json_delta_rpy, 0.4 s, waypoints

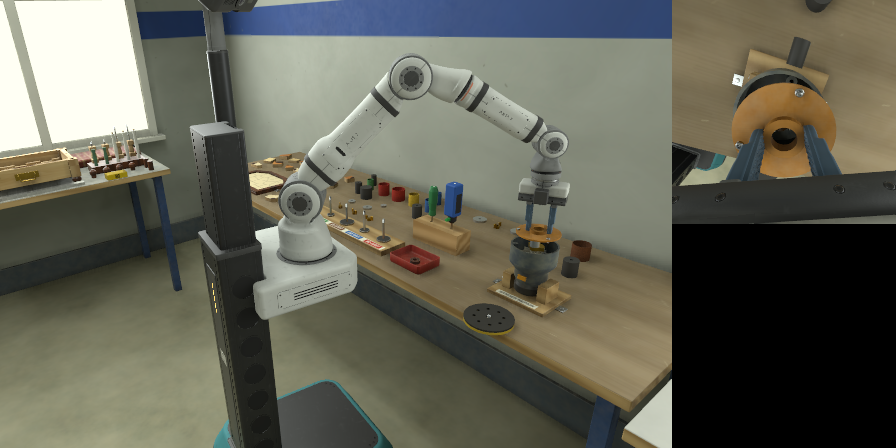R 565 -342 967, 1 0 -100, 51 -86 1, 40. Base. Camera -444 -1104 1484, 44 81 -39, 87 -49 -4

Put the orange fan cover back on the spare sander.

{"arm": {"position": {"x": 1.5, "y": 6.3, "z": -12.9}, "rotation": {"roll": 0.2, "pitch": 0.0, "yaw": 0.0}, "grip": 0.33}}
